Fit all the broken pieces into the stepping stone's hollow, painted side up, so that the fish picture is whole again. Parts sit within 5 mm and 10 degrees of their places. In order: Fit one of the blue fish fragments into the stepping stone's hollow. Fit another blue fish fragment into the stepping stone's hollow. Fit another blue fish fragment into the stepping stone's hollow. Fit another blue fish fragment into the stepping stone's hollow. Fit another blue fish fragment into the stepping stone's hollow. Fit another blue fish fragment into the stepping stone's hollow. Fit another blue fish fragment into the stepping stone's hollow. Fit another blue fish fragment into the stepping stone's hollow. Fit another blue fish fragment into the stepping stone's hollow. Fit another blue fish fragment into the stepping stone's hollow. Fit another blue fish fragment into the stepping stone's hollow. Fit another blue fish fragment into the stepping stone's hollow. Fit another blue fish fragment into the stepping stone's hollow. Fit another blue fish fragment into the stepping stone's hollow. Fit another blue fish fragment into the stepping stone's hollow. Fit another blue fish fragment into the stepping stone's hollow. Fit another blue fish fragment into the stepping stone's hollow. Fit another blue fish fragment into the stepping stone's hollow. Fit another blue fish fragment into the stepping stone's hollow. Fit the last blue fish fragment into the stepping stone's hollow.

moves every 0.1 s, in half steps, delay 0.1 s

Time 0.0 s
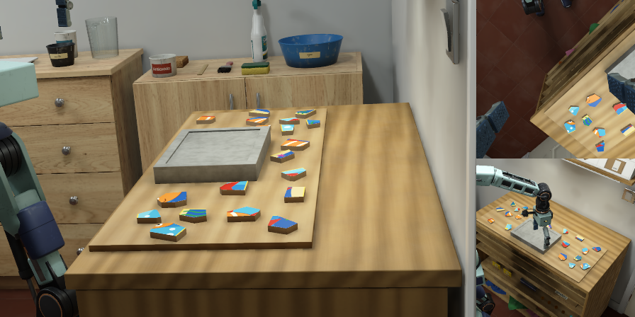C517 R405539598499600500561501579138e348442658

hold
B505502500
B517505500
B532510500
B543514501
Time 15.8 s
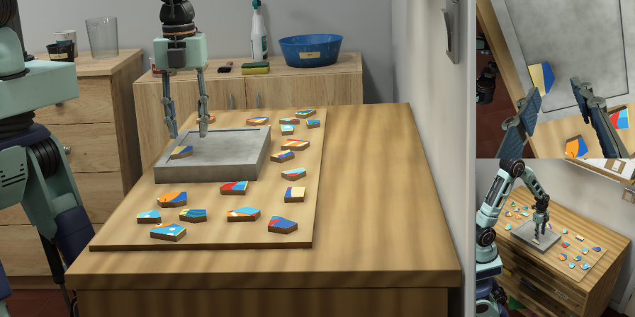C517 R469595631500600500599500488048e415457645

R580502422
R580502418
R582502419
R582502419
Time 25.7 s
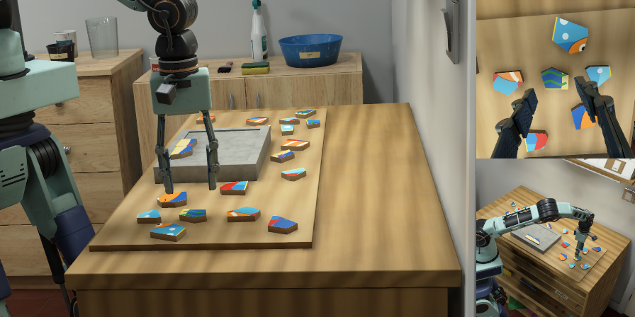C517 R471601564500600500400500493060e400487588

hold
hold
hold
R498514500
R496530497
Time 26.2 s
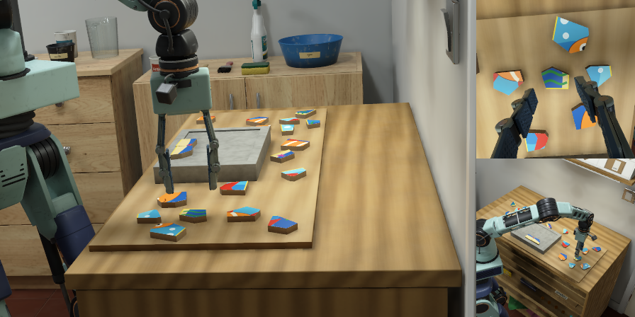C517 R471601564500600500400500493060e400487588

R496540497
R498538498
R500532500
R500522500
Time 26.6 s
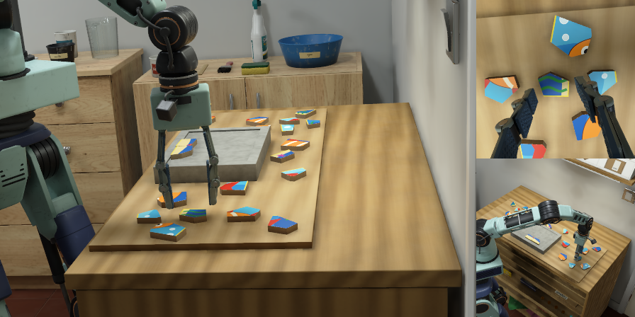C517 R471608564500600500400500493060e401491586

R500514500e501512494
R500508500
hold
hold
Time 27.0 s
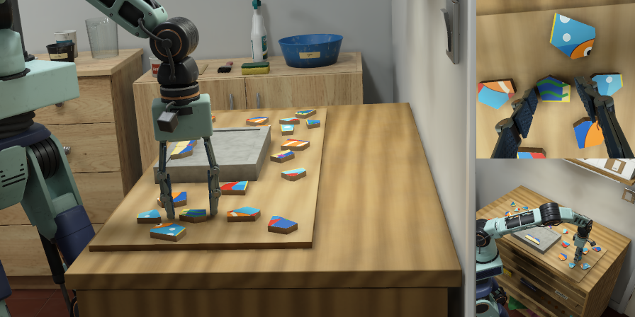C517 R471612564500600500400500493060e402493585

R500500500500500500460
R500500500500500500460
R500500500500500500460
R500500500500500500460
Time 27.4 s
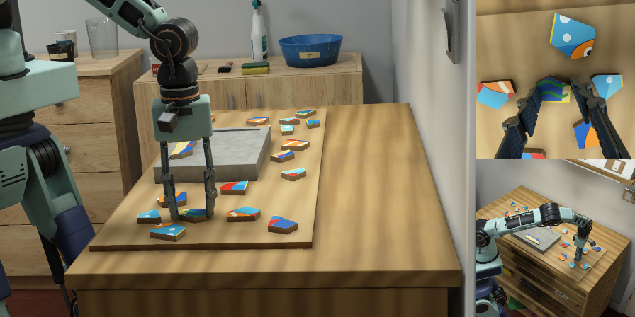C517 R471612564500600500400500493045e402493585

R500500500500500500490
R500500500500500500490
R500500500500500500490
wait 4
R500488500
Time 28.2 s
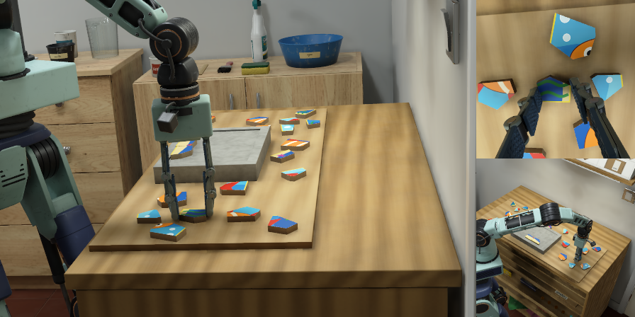C517 R471612564500600500400500493045e402493585

R499472504
R499446518
R499428536
R498432568500498502500
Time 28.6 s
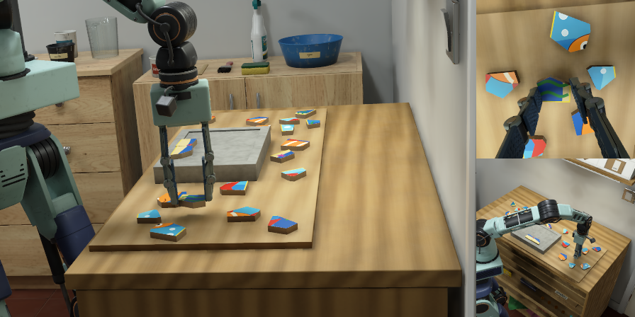C517 R471604567500600500400500493045e400489587

R498452599
R498476615502496502500
R497494621
R497500621502498500500
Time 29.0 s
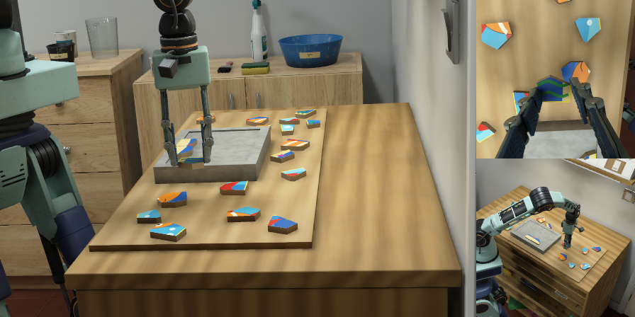C517 R470595588499600499400499491045e399476596

R497500621502498500500e517472539
R497500619502496500500e519478537
R497500621e524480542
R497498619e528482546
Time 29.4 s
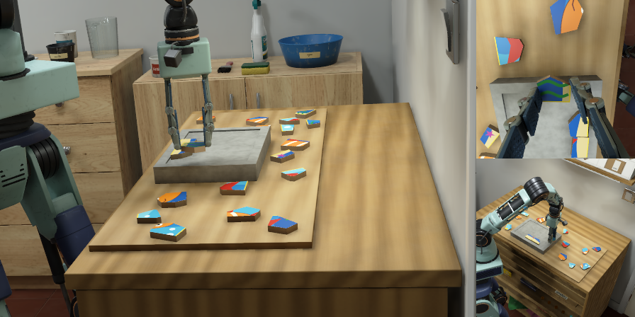C517 R470595615500600499401500489045e404469605

R497500621502496500500e529484549
R495502620e533488549
R495502619500498500500e535492549
R495506620500498502500e539498552
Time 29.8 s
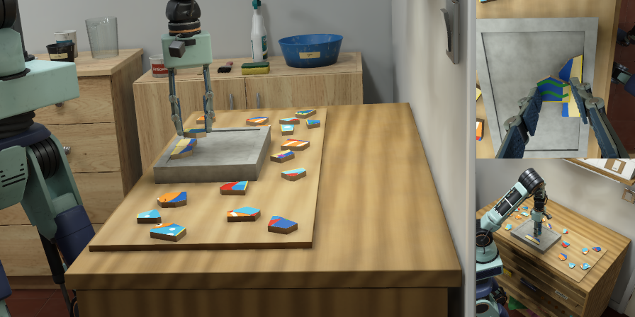C517 R469596641500600499401500487045e410465617

R496512617502496502500
R496516613
R497516594502498500500
R499510564
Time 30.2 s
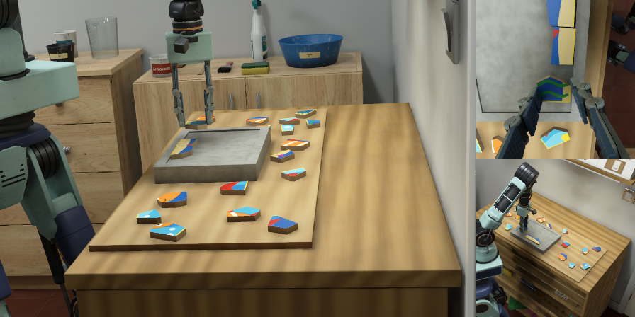C517 R468598666499600499401499485045e420465629

R499504534
R498502512
hold
hold
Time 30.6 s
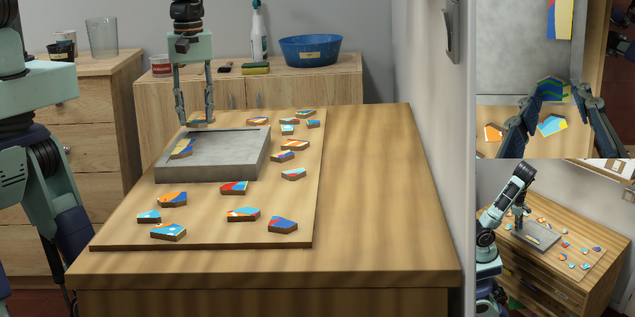C517 R468599673499600500401499485045e423466634

hold
R502506498
R502512498
R502518500
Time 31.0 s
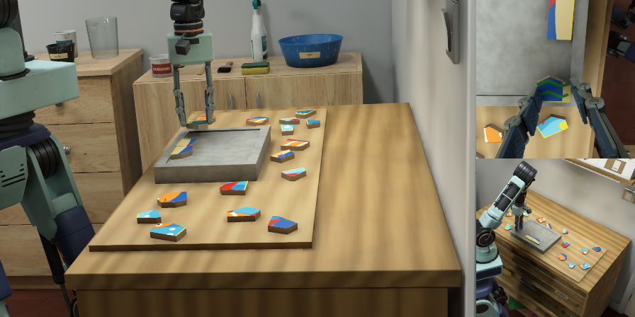C517 R469600673499600500401499485045e424467633

R500520500
R500516500
R500512500
hold
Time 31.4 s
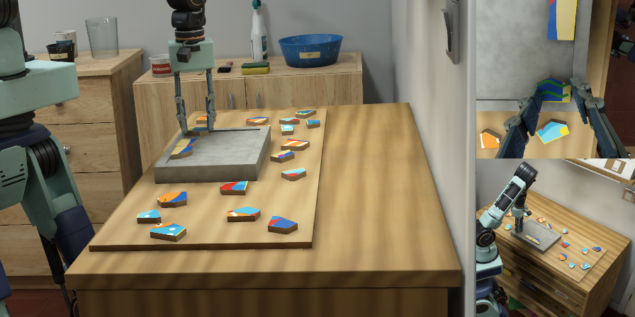C517 R469604673499600500401499485045e426469634

R500502500
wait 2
R500502500500500500510
R500502500500500500508
hold
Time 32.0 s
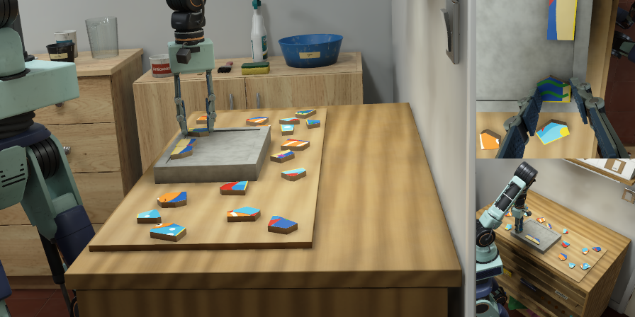C517 R469605673500600500401500485047e426469634

hold
hold
hold
R500488500
R500476500500498500522
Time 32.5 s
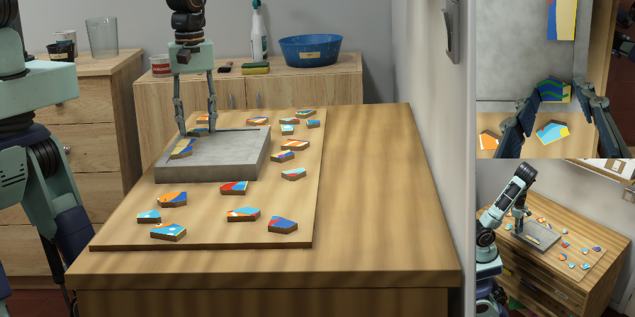C517 R469605673499600500401499485053e426469634

R501466508
R505462523500494500500
R509478552500486500500
R513498581500480500500
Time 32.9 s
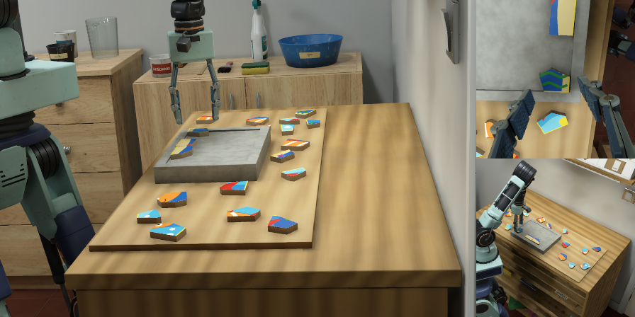C517 R469598676500600500402500482075e423466634

R515516595500478500500
R513524593500478500500
R507522562500484500500
R505514533500492500500
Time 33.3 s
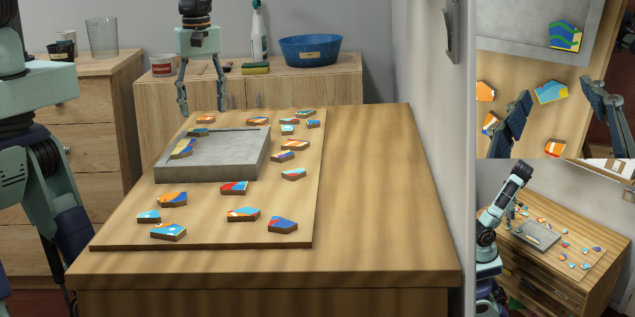C517 R472600694499600499406499467075e432472644

R502506512
hold
hold
hold
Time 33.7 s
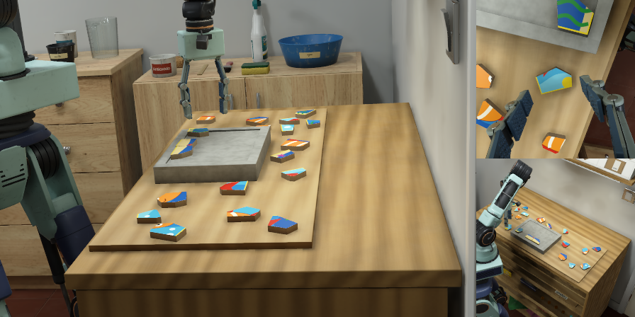C517 R473602699499600499407499464075e434474647

R500514500
R500530500
R500538500
R500536498
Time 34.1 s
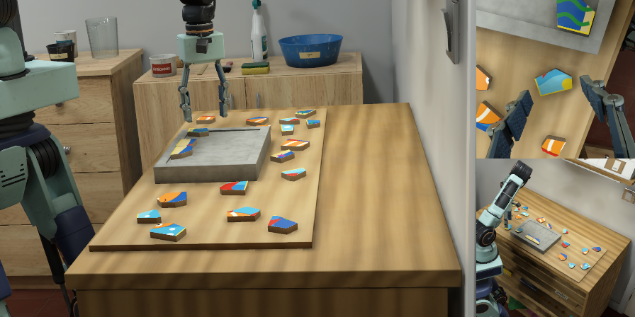C517 R473605699499600500407499464075e436475647

R500530500
R500524500
R500514500e507510497
R500506500
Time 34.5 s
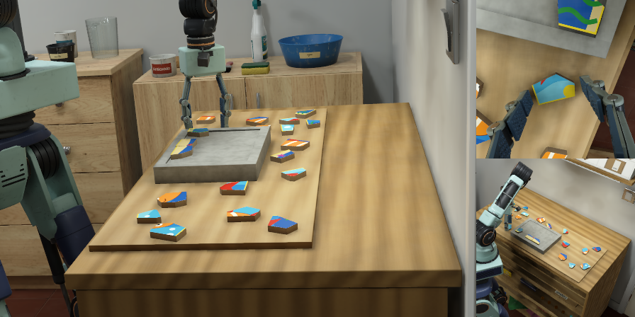C517 R473612699499600499407499464075e439479649

hold
hold
R500500500500500500460
R500500500500500500460
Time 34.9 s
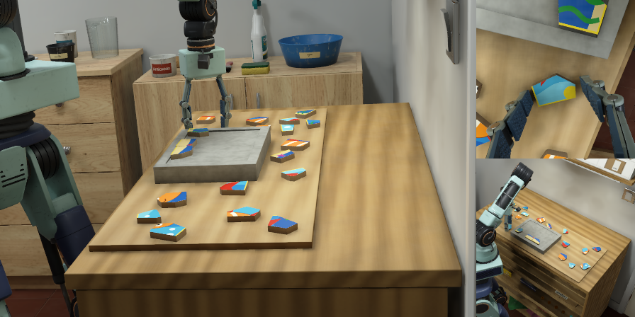C517 R473613699499600499407499464075e439480648

R500500500500500500460
R500500500500500500460
R500500500500500500490
R500500500500500500490
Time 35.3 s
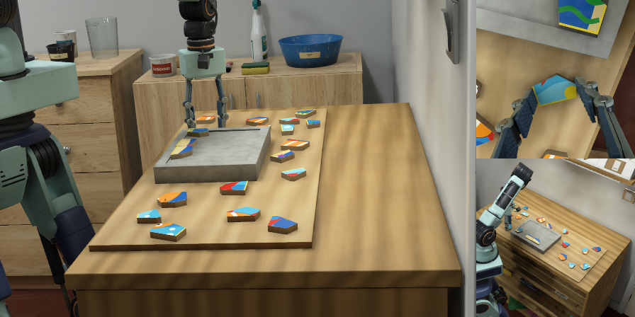C517 R473613699499600499407499464059e439480648

R500500500500500500490
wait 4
R500490500
R500474498500502500500
R504446484500512500500
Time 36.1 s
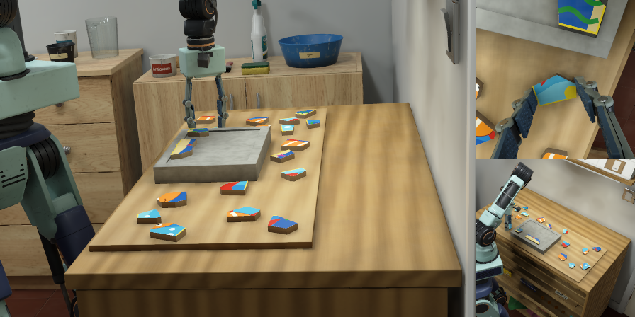C517 R473611699499600500407499464059e439480648

R511426465500526500500
R519430436500550500500
R523450410500570502500
R527474397500580502500
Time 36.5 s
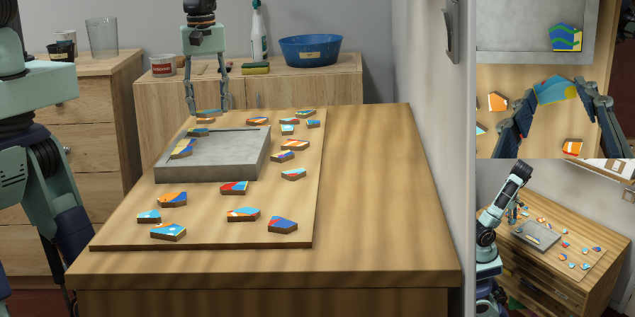C517 R476597688500600500400500492059e430470643

R529492393498584502500
R530500389498586500500
R528502389498586500500
R528500387498586500500
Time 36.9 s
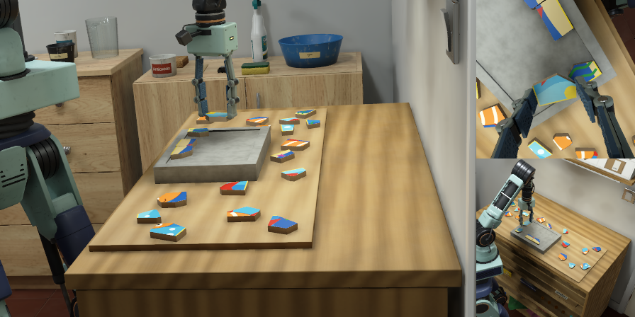C517 R481595664499600500416499554059e424466636

R528500391498586500500
R527504393498584500500e500508474
R526508391498584500500
R525514398498578500500
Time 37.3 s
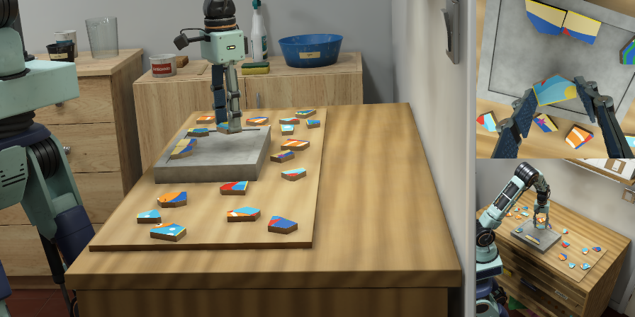C517 R487595640499600500467500594059e423467631

R521518412498568500500
R515514439498546500500
R508510469498524500500
R504504488498510500500
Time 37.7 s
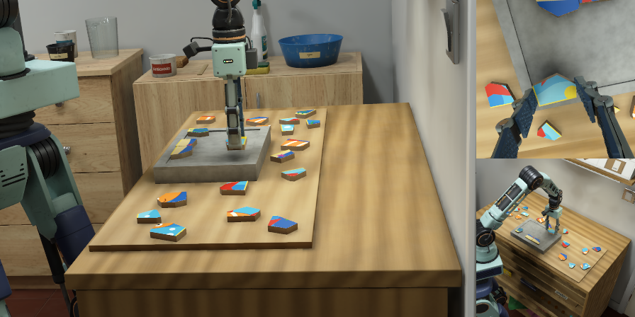C517 R491599624499600500510500600059e425471626

hold
hold
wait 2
R500506500
R498514500
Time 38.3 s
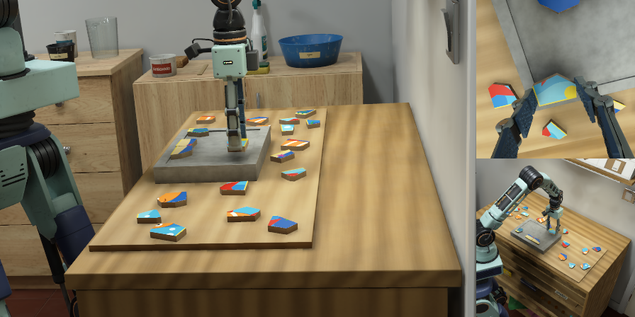C517 R491599623499600499512501599059e426472627

R498520500500502500500
R500520500
R500518500
R500514500
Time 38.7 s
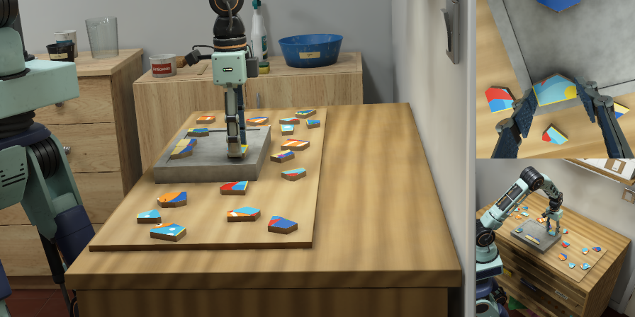C517 R491603623499600499513501599059e427474626

hold
hold
R500502500500500500510
R500502500500500500508
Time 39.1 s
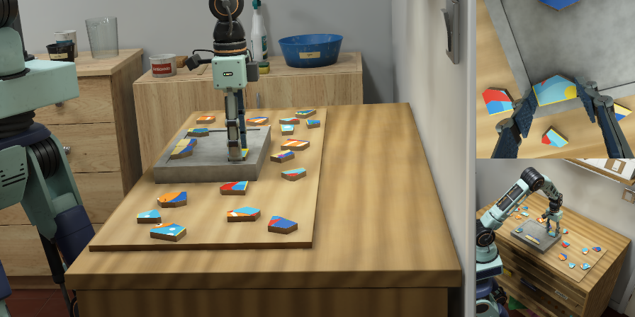C517 R491604623500600499513501599059e428475626

hold
hold
hold
hold
R500488500
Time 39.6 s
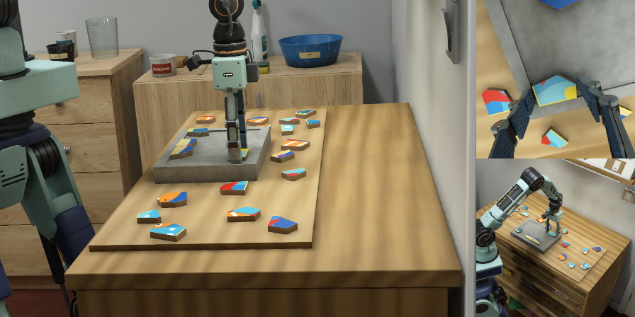C517 R491605623500600500513501599067e428475626

R500476500500498500470
R505462505500494500500
R514458512500486500500
R535472527500466500500
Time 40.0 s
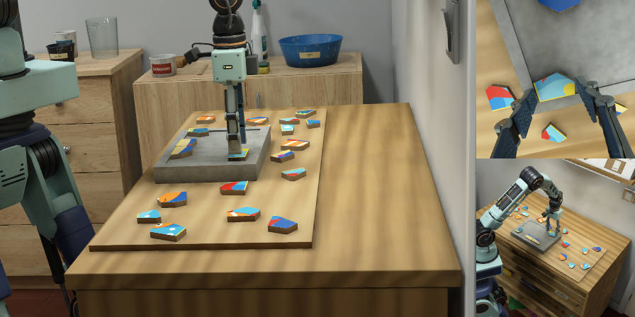C517 R492600623500600499511501599056e426472627

R552492544500446500500
R565504556502434500500
R570508560500426500500
R565518554500432500500
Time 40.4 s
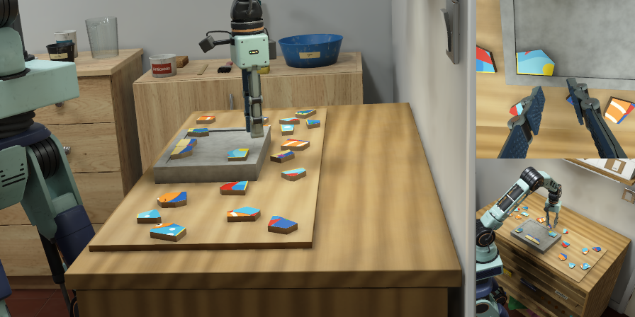C517 R502596632500600500474500597037e431477628

R557524551500438500500
R538522532500460498500
R522514519500478498500
R507506505500492498500
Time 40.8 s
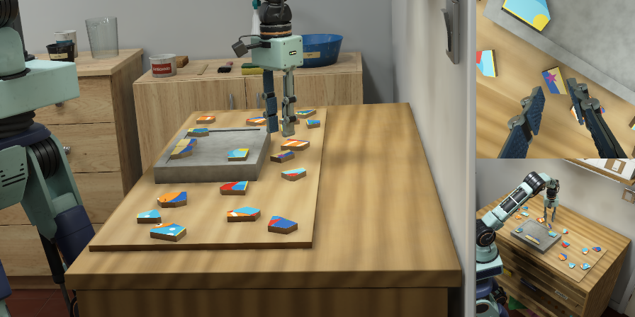C517 R514600642499600500435499576037e440488630

hold
hold
hold
R500500500500500500500
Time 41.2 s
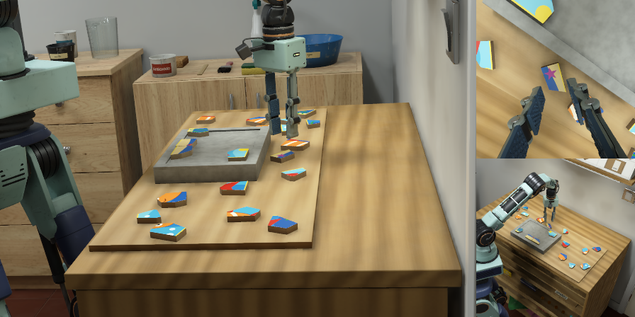C517 R515601643499600500433500574037e440489630

R500508500
R500522498
R500532498
R500538498
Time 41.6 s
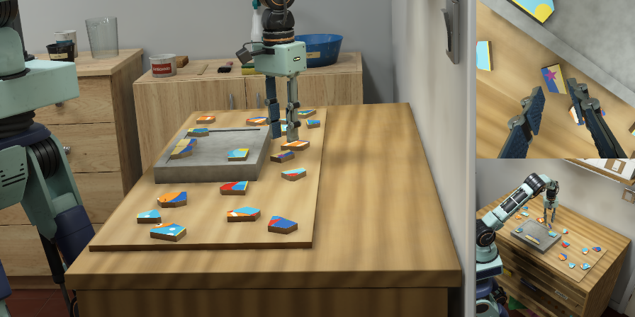C517 R515604643499600500433500574037e441490630

R500536498
R500528500
R500518500
R500510500
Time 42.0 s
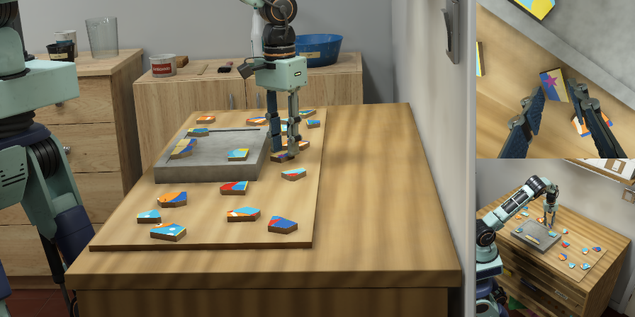C517 R515611643499600500433500574037e443494630

R500504500
hold
R498502500500500500462
hold
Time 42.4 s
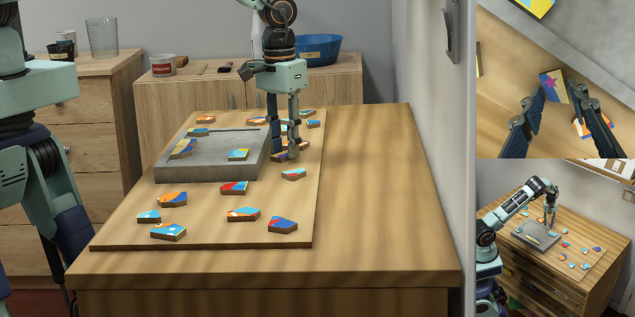C517 R515612643499600500433500574037e443495630

hold
hold
hold
hold
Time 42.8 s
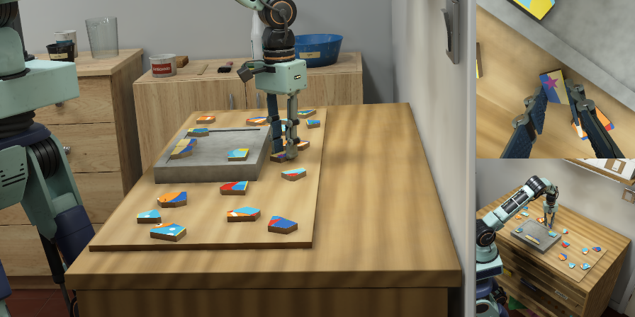C517 R515612642499600500433500574029e443495630

hold
hold
R500488500
R500472500
R498446502e483472494
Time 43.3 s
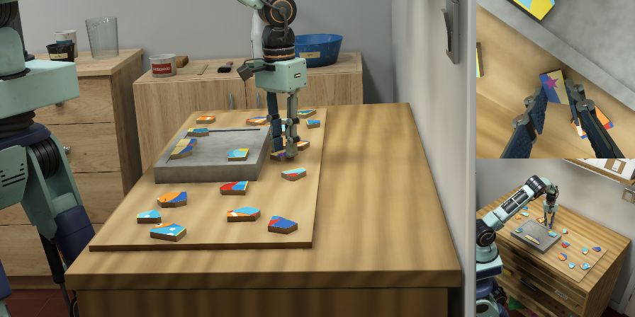C517 R515611642499600500433500574029e443494630

R489426507500494500500
R461434517500482500500
R431454531500472500500
R403474543502460502500
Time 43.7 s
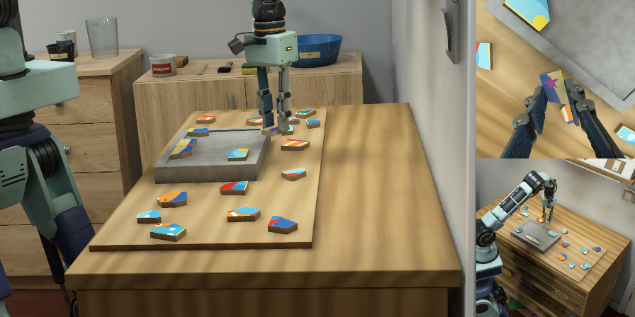C517 R509597645500600499426501567029e437485629

R388490549502452502500
R379500554502448502500
R382502552500450502500
R390510547500454502500
